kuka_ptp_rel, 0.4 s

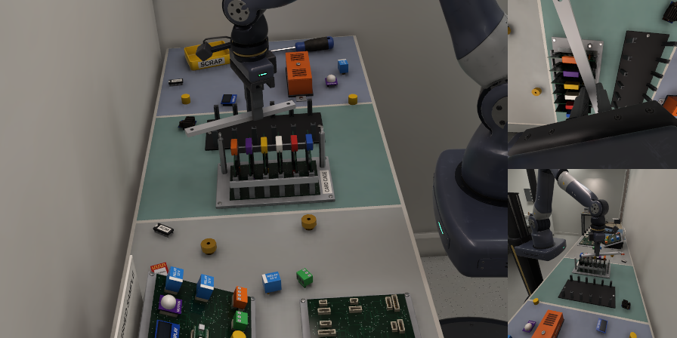R joints 17 36 83 0 61 -43, 508 -137 145, 0 0 -100, 43 -90 1, 17. Torso joints 541. Base. Camera 379 1044 865, 10 -80 -59, -100 -7 -7

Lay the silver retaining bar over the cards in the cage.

PTP_REL {A1 1.35, A2 -5.19, A3 10.41, A4 -0.16, A5 -5.38, A6 16.76}
GRIP(0.0)
